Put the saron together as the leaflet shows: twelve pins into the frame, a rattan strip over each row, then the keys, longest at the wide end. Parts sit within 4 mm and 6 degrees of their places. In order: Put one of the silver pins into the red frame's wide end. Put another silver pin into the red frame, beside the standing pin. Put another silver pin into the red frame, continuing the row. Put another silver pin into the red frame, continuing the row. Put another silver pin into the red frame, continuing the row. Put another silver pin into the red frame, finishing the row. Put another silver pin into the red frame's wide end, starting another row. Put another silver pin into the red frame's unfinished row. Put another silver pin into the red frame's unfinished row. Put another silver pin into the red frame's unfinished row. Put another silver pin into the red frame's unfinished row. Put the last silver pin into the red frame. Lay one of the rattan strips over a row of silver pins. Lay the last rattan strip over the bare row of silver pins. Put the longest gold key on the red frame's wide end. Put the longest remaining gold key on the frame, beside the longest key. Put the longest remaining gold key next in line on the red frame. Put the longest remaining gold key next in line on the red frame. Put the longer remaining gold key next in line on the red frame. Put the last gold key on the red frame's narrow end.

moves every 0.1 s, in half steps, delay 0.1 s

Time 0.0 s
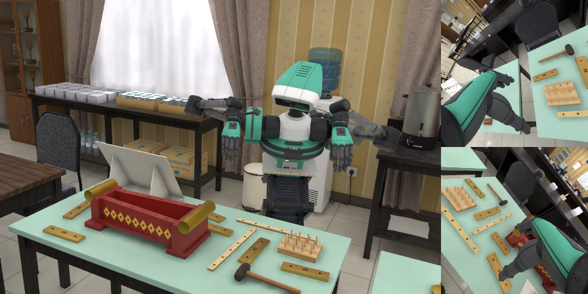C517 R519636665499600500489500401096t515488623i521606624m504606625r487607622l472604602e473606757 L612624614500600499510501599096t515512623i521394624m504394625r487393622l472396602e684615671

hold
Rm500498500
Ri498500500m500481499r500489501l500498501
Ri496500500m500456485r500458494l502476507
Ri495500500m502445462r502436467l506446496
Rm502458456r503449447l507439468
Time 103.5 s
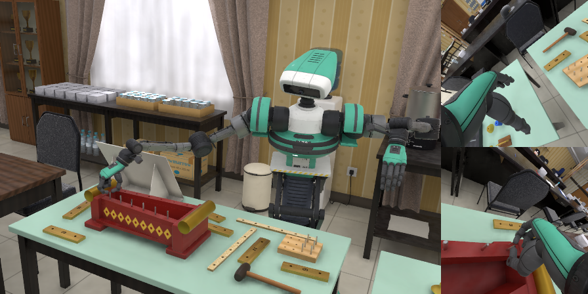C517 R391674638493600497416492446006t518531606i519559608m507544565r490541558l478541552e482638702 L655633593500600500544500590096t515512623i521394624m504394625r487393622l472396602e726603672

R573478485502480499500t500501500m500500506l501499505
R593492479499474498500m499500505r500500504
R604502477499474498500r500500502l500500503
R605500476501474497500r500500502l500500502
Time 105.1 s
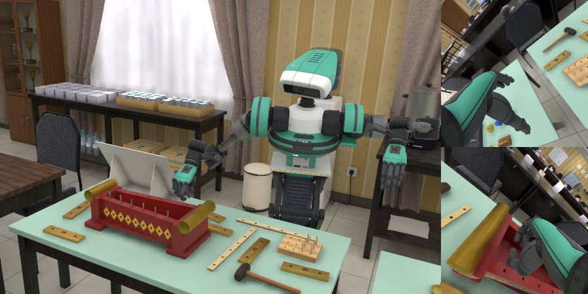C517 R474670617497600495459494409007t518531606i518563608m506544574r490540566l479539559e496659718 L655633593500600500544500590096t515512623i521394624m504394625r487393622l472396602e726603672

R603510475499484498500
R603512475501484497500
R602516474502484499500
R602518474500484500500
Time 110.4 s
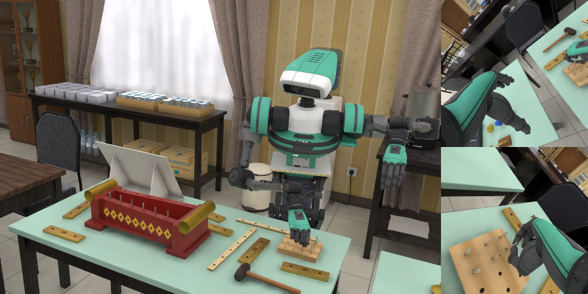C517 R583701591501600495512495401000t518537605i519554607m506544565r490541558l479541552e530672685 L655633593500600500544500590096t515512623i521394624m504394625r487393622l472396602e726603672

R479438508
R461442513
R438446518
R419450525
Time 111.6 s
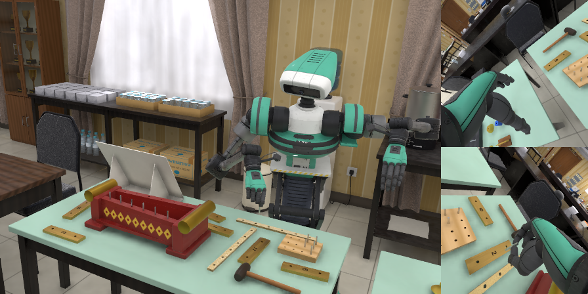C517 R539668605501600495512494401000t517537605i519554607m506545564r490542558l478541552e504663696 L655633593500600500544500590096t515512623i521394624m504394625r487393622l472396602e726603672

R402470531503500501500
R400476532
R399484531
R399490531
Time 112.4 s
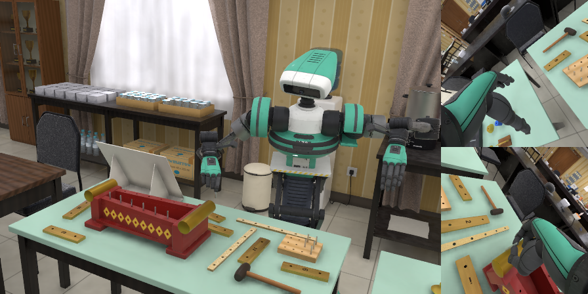C517 R496661618501600495512495401000t517537605i519554607m506545564r490542558l478541552e492655716 L655633593500600500544500590096t515512623i521394624m504394625r487393622l472396602e726603672

R400500532501502502500
R406502531
R421510524
R441518518
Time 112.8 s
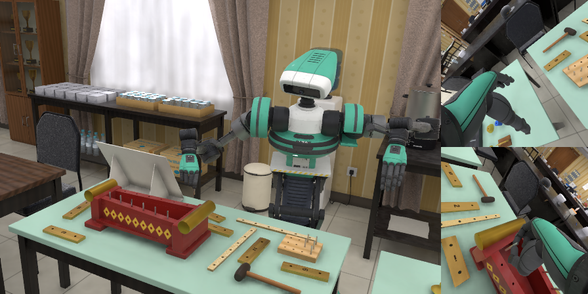C517 R476661625501600495512495401000t517537605i519554607m506545564r490542558l478541552e491653721 L655633593500600500544500590096t515512623i521394624m504394625r487393622l472396602e726603672

R466526510
R486530504
R498522501
hold
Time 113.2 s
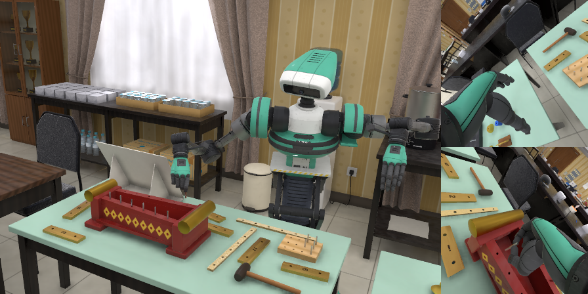C517 R469666627501600495512495401000t517537605i519554607m506545564r490542558l478541552e492654723 L655633593500600500544500590096t515512623i521394624m504394625r487393622l472396602e726603672

hold
hold
R501502502
R502504503498500501500
R503508505
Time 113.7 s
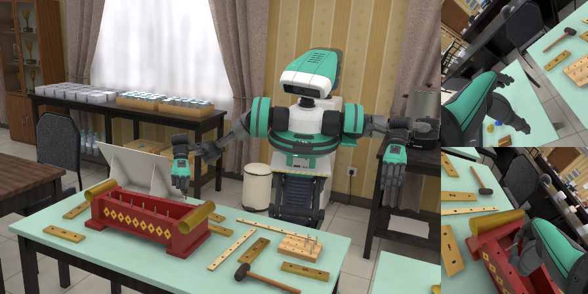C517 R469667627501600495511495401000t517537605i519554607m506545564r490542558l478541552e492654723 L655633593500600500544500590096t515512623i521394624m504394625r487393622l472396602e726603672

R503508505
R503508505498500501500
R502508503
R502510503498500501500
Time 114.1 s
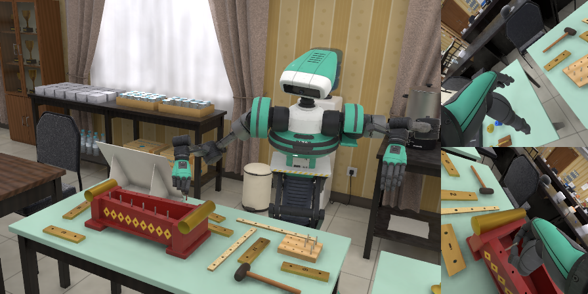C517 R470669628500600494512494401000t517537605i519554607m506545564r490542558l478541552e494656725 L655633593500600500544500590096t515512623i521394624m504394625r487393622l472396602e726603672

R503510505
R503508505498500501500
R502508503
R501508502
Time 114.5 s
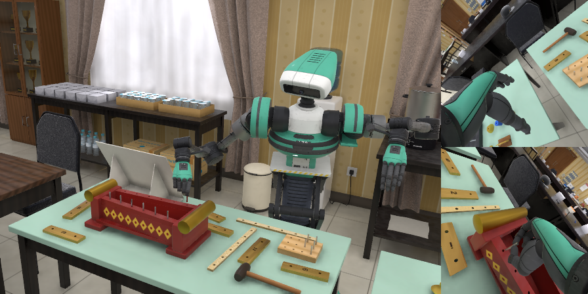C517 R471671629499600493512493401000t517537605i519554607m506545564r490542558l478541552e495657727 L655633593500600500544500590096t515512623i521394624m504394625r487393622l472396602e726603672

R501510502
R500510500
R499508498
R499504498
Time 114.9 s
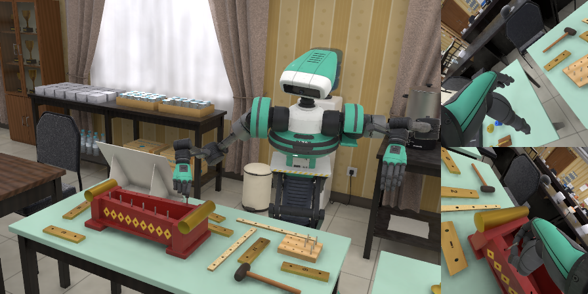C517 R471673629499600493512493401000t517537605i519554607m506545564r490542558l478541552e496658727 L655633593500600500544500590096t515512623i521394624m504394625r487393622l472396602e726603672

R499504498
R498504497
R498504497
R499504498
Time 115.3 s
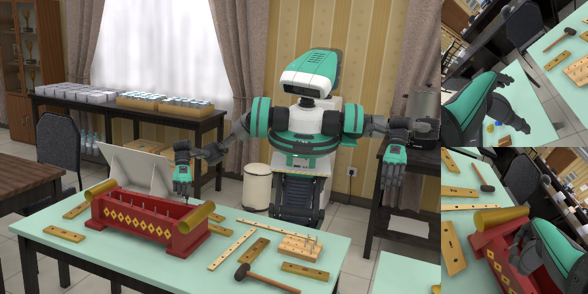C517 R470674628499600493512493401000t517537605i519554607m506545564r490542558l478541552e496658727 L655633593500600500544500590096t515512623i521394624m504394625r487393622l472396602e726603672

R500506500
R501508502
R501508502
R501510502
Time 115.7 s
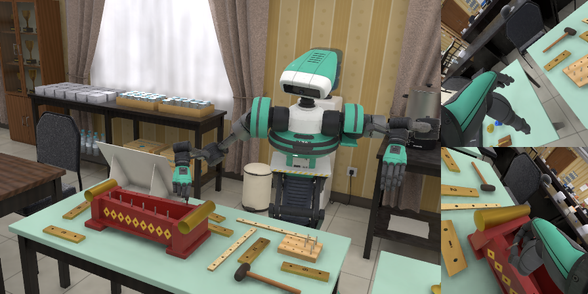C517 R470676629499600493512493401000t517537605i519554607m506545564r490542558l478541552e497658727 L655633593500600500544500590096t515512623i521394624m504394625r487393622l472396602e726603672

R500510500
R500510500
R500508500
R500506500
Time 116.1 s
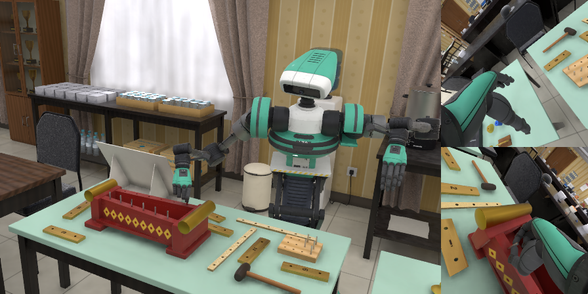C517 R470678629499600493512493401000t517537605i519554607m506545564r490542558l478541552e497659727 L655633593500600500544500590096t515512623i521394624m504394625r487393622l472396602e726603672

R500504500
hold
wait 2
Rt500502500i500499500
Rt500501500i500499500
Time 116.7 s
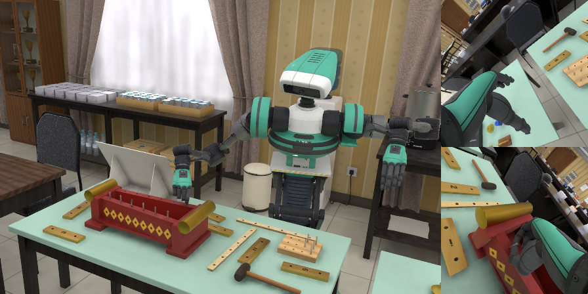C517 R470679629499600493512493401000t517537605i519554607m506545564r490542558l478541552e498659728 L655633593500600500544500590096t515512623i521394624m504394625r487393622l472396602e726603672

Rt500499500i500501500
R500496500t500498499i500502499
R500482500t500497499i500503499
R504466500t500497500
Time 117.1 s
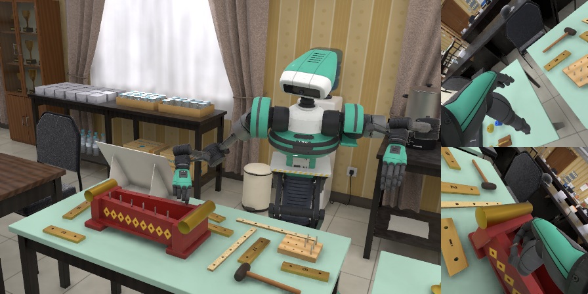C517 R470679629499600493512493401000t517536606i519555608m506545564r490542558l478541552e498659728 L655633593500600500544500590096t515512623i521394624m504394625r487393622l472396602e726603672

R520460494500498500500t500496501i499506501m500500502r500500502l500500502
R541462486500496500500t500498501m500499507l500500503
R569476475500492500500m500498508r500499506l501498505
R591490469500490500500m500499507l500499503
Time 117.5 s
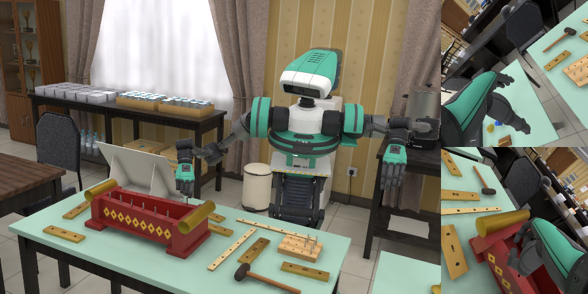C517 R475671627499600493513493401006t517532606i518561608m506544567r490542559l478541554e496658726 L655633593500600500544500590096t515512623i521394624m504394625r487393622l472396602e726603672

R601498465499490498500i500501500r500499504
R601498465499490498500l500500502
R601498465501490497500r500500502e506510465
R601498465501490497500m500500501e509512459
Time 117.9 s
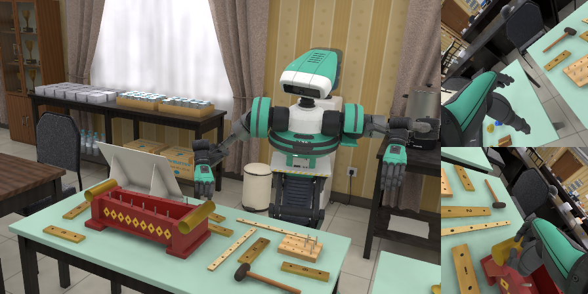C517 R495670620500600493520493402006t517532606i518563608m506543573r490541564l478540557e496659722 L655633593500600500544500590096t515512623i521394624m504394625r487393622l472396602e726603672

R602498467500490500500e510512456
R601500465500490500500l501499501
R601504465499490498500
R599510466499490498500
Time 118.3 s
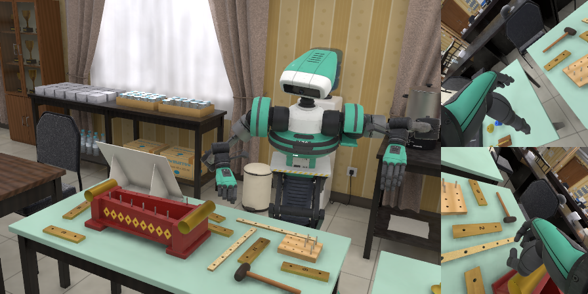C517 R517670612500600494527494404006t517532606i518563608m506543574r490541566l478540559e498661712 L655633593500600500544500590096t515512623i521394624m504394625r487393622l472396602e726603672

R599514466499490498500
R597518467499490498500
R597524467500488500500
R596528465500488500500
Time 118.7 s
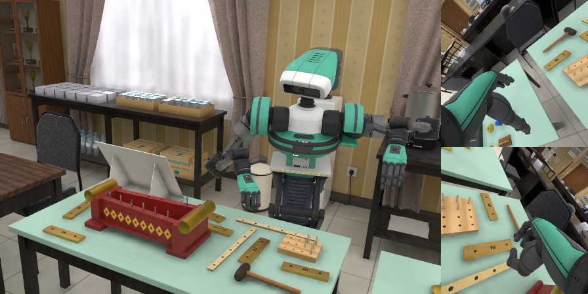C517 R538673605501600494534494406006t517532606i518563608m506543574r490541566l479539560e503664701 L655633593500600500544500590096t515512623i521394624m504394625r487393622l472396602e726603672

R595530466499490498500
R595532466499490498500e555518460
R595534466499490498500e557516459
R595532466500490500500e555510460
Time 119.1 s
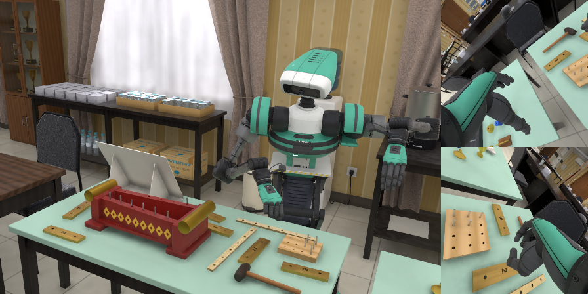C517 R558680597502600495542495409006t517532606i518563608m506543574r490541566l479539560e513667690 L655633593500600500544500590096t515512623i521394624m504394625r487393622l472396602e726603672

R593532467500492500500e555506460
R593532467499492498500
R588534471499490498500
R577532473499492498500e526488462
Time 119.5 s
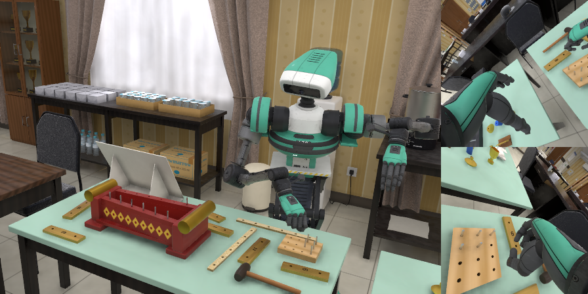C517 R579688590502600496548496412006t517532606i518563608m506543574r490541566l479539560e526669681 L655633593500600500544500590096t515512623i521394624m504394625r487393622l472396602e726603672

R550534482500494500500e497482469
R521532492e483484485
R503520498499500498500e486494497
Re494498502
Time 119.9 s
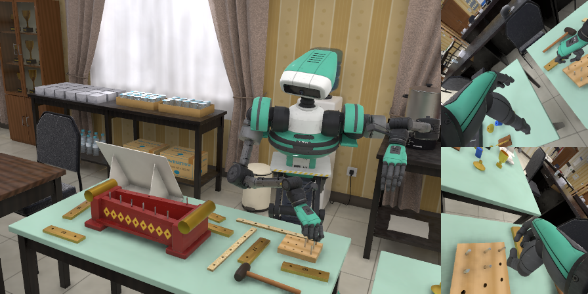C517 R590695586502600496552496415006t517532606i518563608m506543574r490541566l479539560e528666674 L655633593500600500544500590096t515512623i521394624m504394625r487393622l472396602e726603672

R498502501
hold
R500504500
R503514501
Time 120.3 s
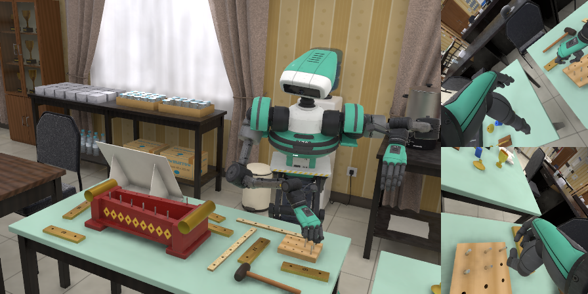C517 R590696586502600496552495415006t517532606i518563608m506543574r490541566l479539560e527665675 L655633593500600500544500590096t515512623i521394624m504394625r487393622l472396602e726603672

R507528503
R507536503
R504534502
R502532499
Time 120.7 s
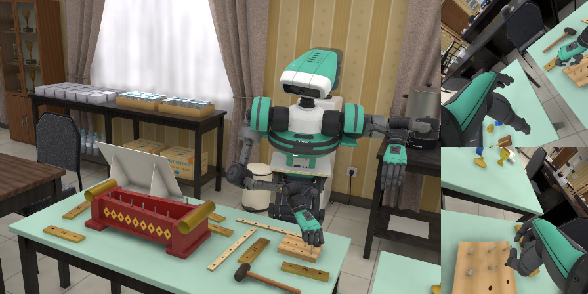C517 R591701586502600496552495415006t517532606i518563608m506543574r490541566l479539560e528666676 L655633593500600500544500590096t515512623i521394624m504394625r487393622l472396602e726603672

R500528500
R500516500
hold
hold
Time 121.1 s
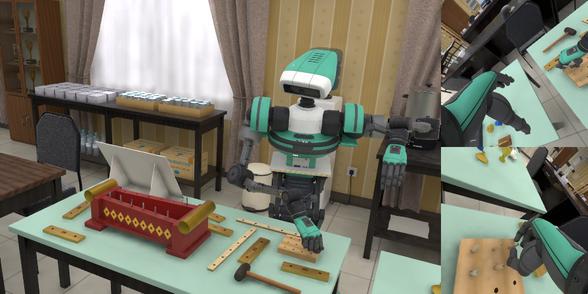C517 R591707586502600496552495415006t517532606i518563608m506543574r490541566l479539560e529667677 L655633593500600500544500590096t515512623i521394624m504394625r487393622l472396602e726603672

Rt500502501i500497500
Rt500505501i500495500
Rt500504500i500495500
Rt500503500i501495500
Ri501494500
